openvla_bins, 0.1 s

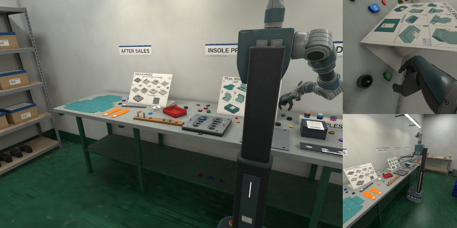R 825 -40 1537, 27 75 60, -80 -17 58, 21, tips 16 21 124, 15 72 125, 7 43 74, -10 40 66, -21 39 60. Base. Camera 603, -4 -93 -35

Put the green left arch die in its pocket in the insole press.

127 133 129 128 121 126 58 128 128 128 128 128 128 128 128 128 128 128 128 128 128 128 128 128 128
